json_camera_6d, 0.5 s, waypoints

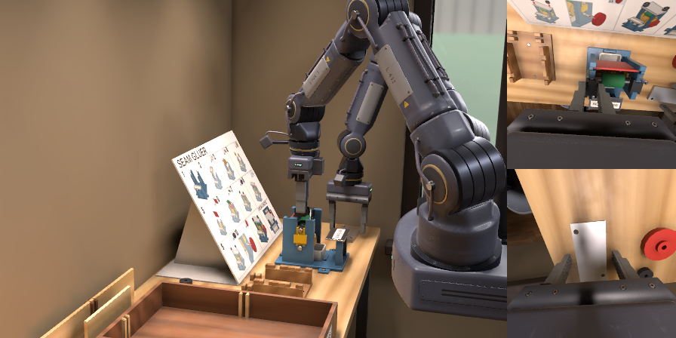R 249 153 1817, -1 98 21, -94 -9 34, 70. L 110 84 1561, -2 98 21, 27 -20 94, 20. Base. Camera 552, 2 -98 -21
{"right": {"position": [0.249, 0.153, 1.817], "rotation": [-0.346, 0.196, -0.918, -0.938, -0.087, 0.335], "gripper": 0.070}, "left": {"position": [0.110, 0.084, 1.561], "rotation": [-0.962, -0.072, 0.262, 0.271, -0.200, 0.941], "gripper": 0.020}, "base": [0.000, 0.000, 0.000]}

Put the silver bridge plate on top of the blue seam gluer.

{"right": {"position": [0.249, 0.161, 1.818], "rotation": [-0.345, 0.194, -0.918, -0.939, -0.085, 0.334], "gripper": 0.030}, "left": {"position": [0.110, 0.100, 1.564], "rotation": [-0.962, -0.072, 0.262, 0.272, -0.200, 0.941], "gripper": 0.000}, "base": [0.000, 0.000, 0.000]}
